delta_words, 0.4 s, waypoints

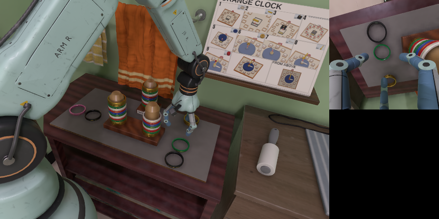R 107 517 576, -1 100 0, -44 0 90, 79, tips 0 -48 146, 41 24 146, -41 24 147. Base. Camera 1411, 5 62 79, 100 -8 0

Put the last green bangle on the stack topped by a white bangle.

R right 12 down 81 away 4 tipaway 0 open 3t500499500i502501500m498501500
